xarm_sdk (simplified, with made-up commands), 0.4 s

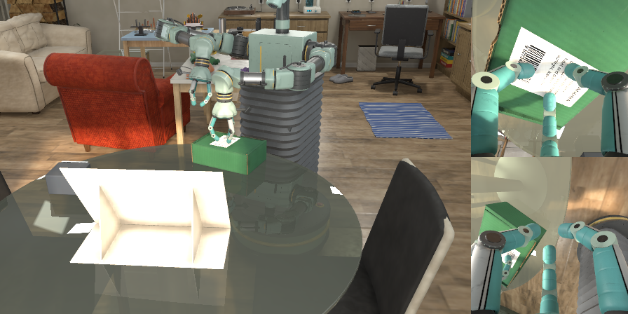R 474 -188 186, 34 1 -94, -94 -1 -34, 26, tips 0 -21 147, 18 10 147, -18 10 146. L 571 5 96, 4 0 -100, 50 87 2, 43, tips 0 30 147, 26 -15 146, -25 -14 146. Base. Camera 1984 862 762, -79 -45 -41, -49 87 -2
right.set_servo_cartesian([473.6, -187.7, 185.7, -160.0, 0.2, -89.5])
right.set_gripper_position(156)
right.move_thumb(0.0, -21.1, 146.6)
right.move_index(18.3, 10.4, 146.8)
right.move_middle(-18.2, 10.4, 146.4)
left.set_servo_cartesian([571.0, 4.8, 96.3, 178.8, 1.8, 150.2])
left.set_gripper_position(257)
left.move_thumb(0.0, 29.8, 146.6)
left.move_index(25.7, -14.6, 146.0)
left.move_middle(-25.3, -14.4, 146.2)
base.move(0.0, 0.0, 0.0)

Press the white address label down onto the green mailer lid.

right.set_servo_cartesian([475.5, -187.5, 184.4, -160.0, 0.3, -89.5])
right.set_gripper_position(155)
right.move_thumb(0.0, -21.1, 146.5)
right.move_index(17.9, 10.9, 146.8)
right.move_middle(-18.6, 10.2, 146.3)
left.set_servo_cartesian([563.5, 5.4, 106.3, 178.9, 1.6, 150.2])
left.set_gripper_position(271)
left.move_thumb(0.0, 30.4, 147.0)
left.move_index(26.2, -14.8, 146.5)
left.move_middle(-26.5, -14.7, 146.7)
base.move(-0.1, 0.1, 0.0)
